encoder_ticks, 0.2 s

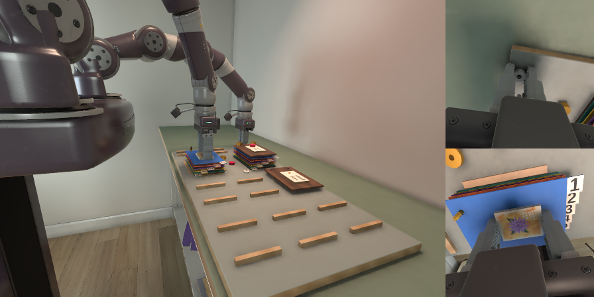R joints -46 33 33 82 0 31 46, 353 115 68, 1 0 -100, 0 -100 0, 58. L joints 14 68 11 49 0 52 -14, 589 321 30, 0 0 -100, 0 -100 0, 16. Torso joints 716. Base. Camera 185 -514 261, 33 91 -26, 94 -34 3
1523,2427,2421,2984,2043,2402,2575,58,2207,2822,2170,2611,2049,2638,1885,16,716,0,0,2048

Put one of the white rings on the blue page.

1523,2429,2420,2983,2043,2403,2575,71,2207,2822,2170,2611,2049,2639,1885,14,716,0,0,2048
